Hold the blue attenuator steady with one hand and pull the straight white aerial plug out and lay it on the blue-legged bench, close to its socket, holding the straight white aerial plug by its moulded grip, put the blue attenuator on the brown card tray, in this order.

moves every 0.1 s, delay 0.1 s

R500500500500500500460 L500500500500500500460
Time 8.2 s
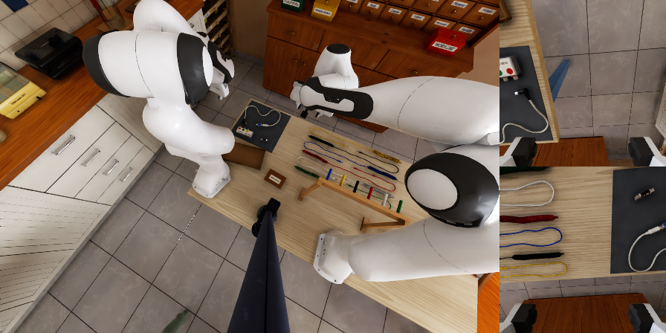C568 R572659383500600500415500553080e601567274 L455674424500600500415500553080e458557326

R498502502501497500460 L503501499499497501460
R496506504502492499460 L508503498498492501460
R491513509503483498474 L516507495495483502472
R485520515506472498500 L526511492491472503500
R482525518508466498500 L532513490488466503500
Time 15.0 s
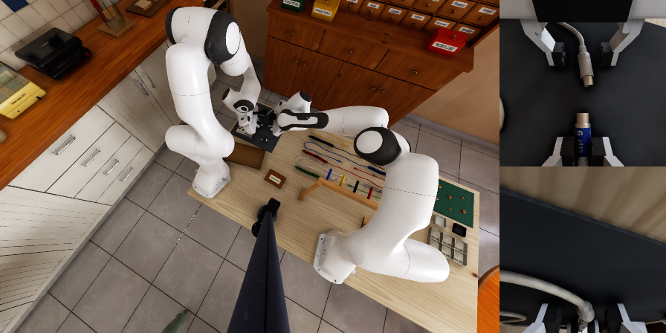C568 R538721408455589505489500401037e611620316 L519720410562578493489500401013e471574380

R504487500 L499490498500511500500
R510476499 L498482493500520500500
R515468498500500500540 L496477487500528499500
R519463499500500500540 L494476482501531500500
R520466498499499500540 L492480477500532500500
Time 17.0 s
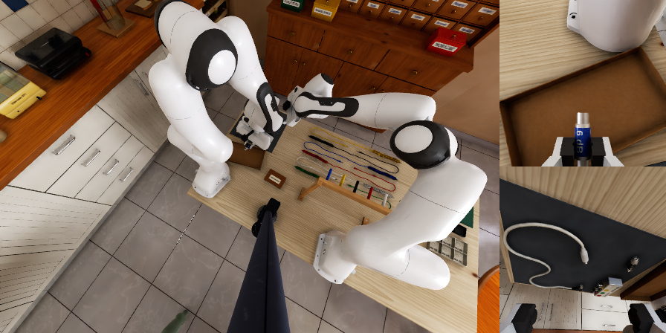C568 R553695406455589505489500401080e623601307 L500705359454578457431500573013e475561347

L494514485500524500500
L497511491500517500500
L499508496500509499500
L500504499500504499500
hold
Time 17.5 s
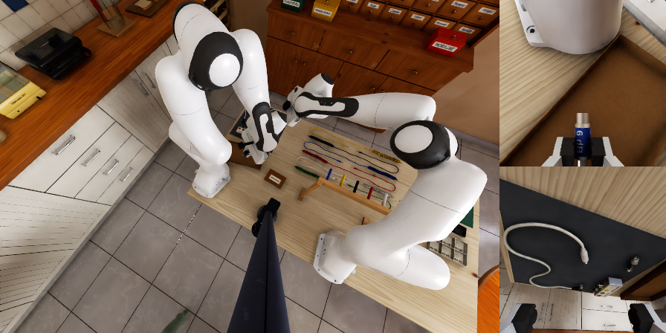C568 R553695406455589505489500401080e623601307 L498711353442578474459500591013e480562350

hold
hold
L500507498
L500514495
L500517495
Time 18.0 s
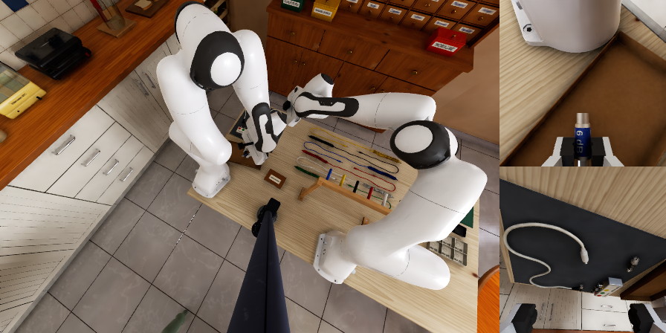C568 R553695406455589505489500401080e623601307 L498713352442578475460500592013e482564354

L501518497
L500515499
L500509500e504507513
hold
L500501500
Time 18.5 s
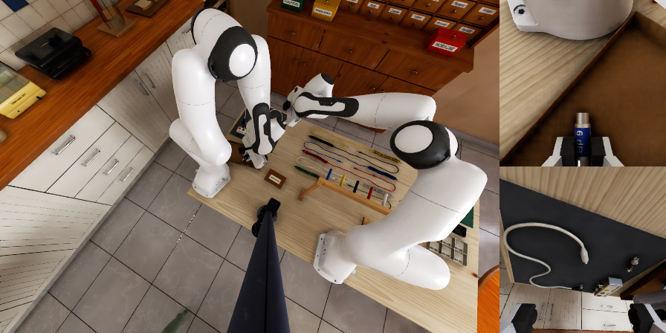C568 R553695406455589505489500401080e623601307 L498720351442578475460500592013e487569363

hold
hold
L500499500500500500519
hold
L500500500
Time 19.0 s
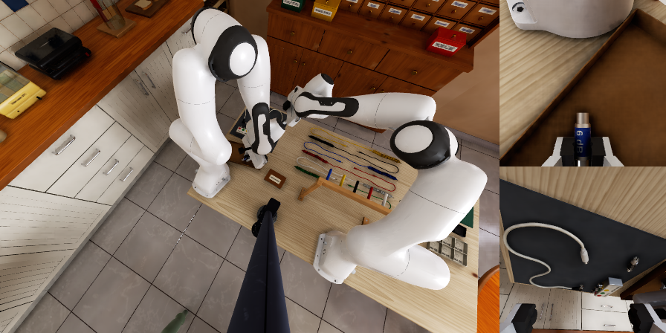C568 R553695406455589505489500401080e623601307 L498720351443578475460500592013e486569363

hold
hold
hold
L500499500500500500505
L500493500
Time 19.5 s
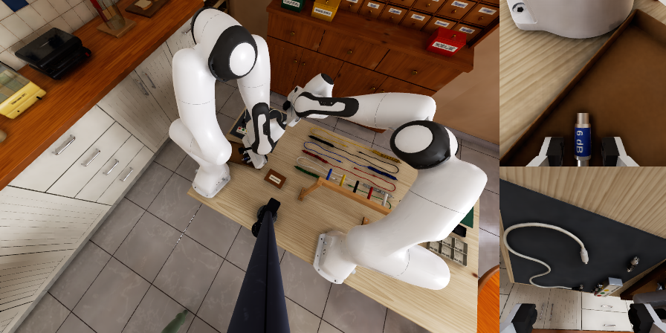C568 R553695406455589505489500401080e623601307 L498720351442578475460500592037e486569363

L502483501500500500540
L505468503500500500540
L506457503500500501529
L508456503
L508462503
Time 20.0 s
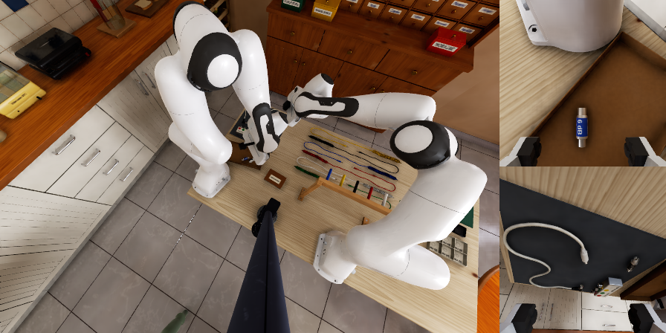C568 R553695406455589505489500401080e623601307 L500704352443578475460500592080e475559338

L506473502
L504483501
L502492501
hold
hold
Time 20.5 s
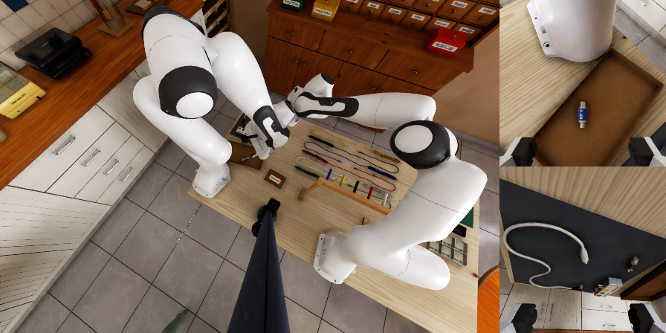C568 R553695406455589505489500401080e623601307 L503694353442578475460500592080e470558329

hold
L500500500
hold
hold
hold
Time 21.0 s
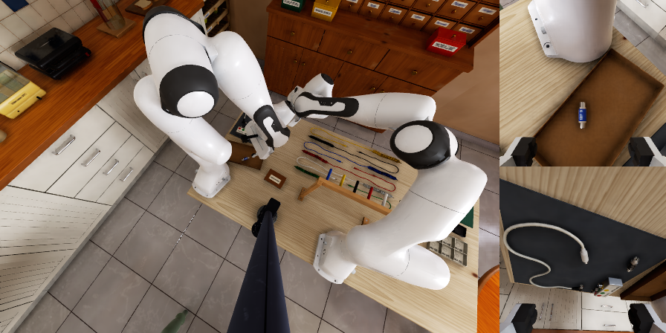C568 R553695406455589505489500401080e623601307 L503694353442577475460500592080e470558329

hold
hold
hold
hold
hold
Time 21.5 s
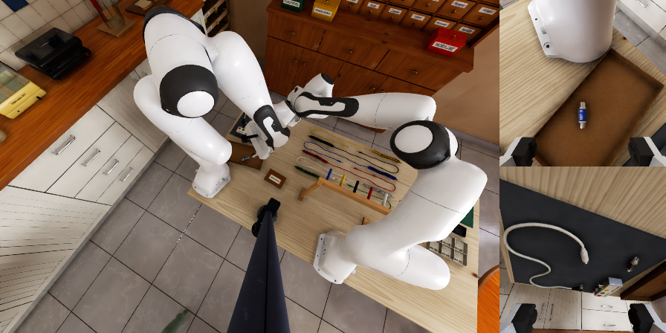C568 R553695406455589505489500401080e623601307 L503694353442577475460500592080e470558329

done
